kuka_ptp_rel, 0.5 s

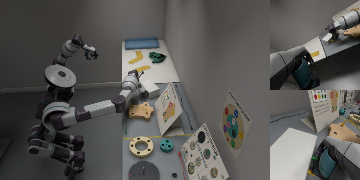R joints 128 1 -90 68 70 -100 149, 873 169 29, 20 33 -92, 20 -94 -29, 0, tips 23 43 132, 27 68 135, 9 55 79. L joints 149 98 -59 124 101 -103 29, 428 495 335, 0 0 -100, -100 -1 0, 9, tips 24 -37 133, 26 -79 135, 8 -54 93. Torso joints 285. Base. Camera 418 -1527 1357, 17 79 -59, 97 -24 -3

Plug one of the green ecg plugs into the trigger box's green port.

R: PTP_REL {A1 -0.01, A2 0.63, A3 0.19, A4 1.38, A5 0.00, A6 -0.37, A7 0.68}
R: SET_thumb({thumb_x -3.7, thumb_y -14.9, thumb_z 6.1})
R: SET_index({index_x -3.0, index_y 15.0, index_z 7.7})
L: PTP_REL {A1 0.09, A2 0.00, A3 0.12, A4 0.10, A5 0.09, A6 -0.12, A7 0.09}
